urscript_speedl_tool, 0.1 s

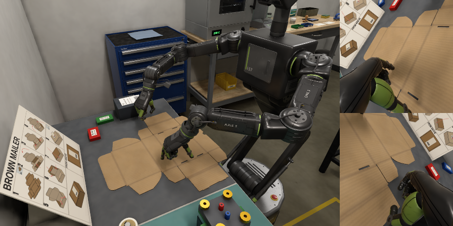R -131 651 934, 7 99 10, -57 12 -81, 23, tips 16 20 106, 17 72 107, 6 43 74, -10 40 66, -21 39 59. L 8 645 642, 13 99 -1, 99 -13 -8, 71, tips 15 12 123, 15 -105 124, 6 -43 74, -10 -40 66, -21 -39 60. Base. Camera 687, -2 56 83, 100 3 0

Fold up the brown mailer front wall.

speedl(in_tool([0.172, -0.016, -0.108, -0.44, -0.02, -0.53]), a=5) # right
rq_move(191) # right
set_thumb([0.000, 0.000, 0.000]) # right
set_index([0.000, 0.000, 0.000]) # right
set_middle([0.000, 0.000, 0.000]) # right
set_ring([0.000, 0.000, 0.000]) # right
set_little([0.000, 0.000, 0.000]) # right
speedl(in_tool([0.061, 0.011, -0.070, 0.17, -0.03, 0.43]), a=5) # left
rq_move(65) # left
set_thumb([0.000, 0.000, 0.000]) # left
set_index([0.000, 0.000, 0.000]) # left
set_middle([0.000, 0.000, 0.000]) # left
set_ring([0.000, 0.000, 0.000]) # left
set_little([0.000, 0.000, 0.000]) # left
set_base([0.000, 0.000, 0.00])
